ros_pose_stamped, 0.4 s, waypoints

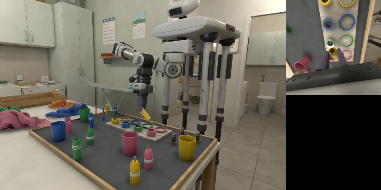R 581 92 131, 9 1 -100, -95 -30 -9, 25. Base. Camera 1090 669 333, -65 -74 -17, -75 66 2
pose: {position: {x: 0.5810, y: 0.0915, z: 0.1314}, orientation: {x: -0.806, y: 0.590, z: -0.032, w: 0.032}}
gripper: {position: 0.0251}
base: {forward: 0.0000, left: 0.0000, turn_left: 0.000}

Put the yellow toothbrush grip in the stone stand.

pose: {position: {x: 0.6051, y: -0.0028, z: 0.1421}, orientation: {x: -0.809, y: 0.532, z: -0.227, w: -0.106}}
gripper: {position: 0.0000}
